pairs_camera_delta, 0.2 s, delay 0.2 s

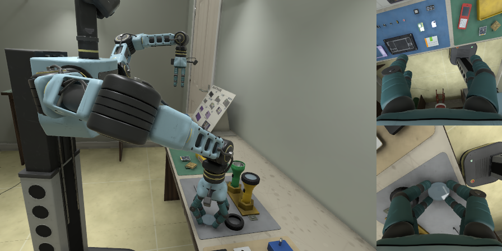R 60 273 638, -7 95 31, -96 -15 23, 27, tips 19 -22 130, 19 21 131, -19 20 131, -19 -21 131. L -49 -228 1153, -7 95 31, 2 31 -95, 112, tips 19 66 131, 19 -66 131, -19 -66 131, -19 66 131. Base. Camera 467, 7 -95 -31

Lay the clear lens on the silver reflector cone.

R: position x=+18 y=-67 z=-1 rotation rx=+0.1 ry=-0.9 rz=-0.4 grip=-4 thumb thumb_x=+0 thumb_y=+1 thumb_z=+0 index index_x=+0 index_y=-3 index_z=+0 middle middle_x=+0 middle_y=-3 middle_z=-1 ring ring_x=+0 ring_y=+4 ring_z=-1 | L: position x=+0 y=+0 z=+0 rotation rx=+0.0 ry=+0.0 rz=-0.1 | base forward=+0 left=+0 turn_left=+0.0
